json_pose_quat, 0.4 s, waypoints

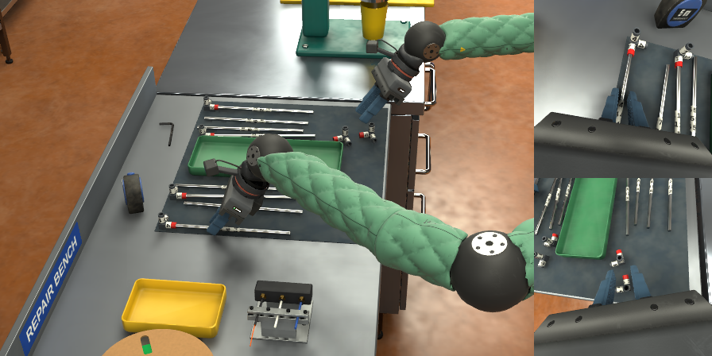R 901 427 947, 29 55 -78, 88 -47 0, 27. L 842 873 898, 40 40 -82, 71 -71 0, 17. Camera -308 1536 1990, 66 -46 -60, -60 -80 -5
{"right": {"position": [0.901, 0.427, 0.947], "rotation": [0.171, -0.810, -0.483, -0.284], "gripper": 0.027}, "left": {"position": [0.842, 0.873, 0.898], "rotation": [0.114, -0.881, -0.366, -0.276], "gripper": 0.017}}

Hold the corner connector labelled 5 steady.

{"left": {"position": [0.847, 0.869, 0.926]}}
